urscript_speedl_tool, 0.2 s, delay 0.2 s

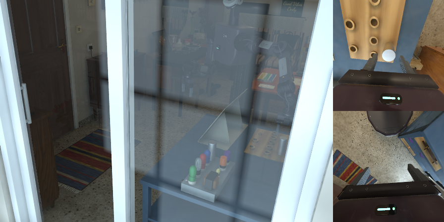R 184 834 2249, 0 100 0, 42 0 -91, 110. L 700 828 1599, 0 100 1, 91 0 -41, 62. Base. Camera 961, 1 40 91, 100 -3 0

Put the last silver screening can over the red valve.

speedl(in_tool([0.000, 0.000, 0.000, 0.00, 0.00, 0.00]), a=5) # right
rq_move(0) # right
speedl(in_tool([0.005, 0.003, 0.061, 0.00, 0.00, 0.00]), a=5) # left
rq_move(110) # left
set_base([0.000, 0.000, 0.00])
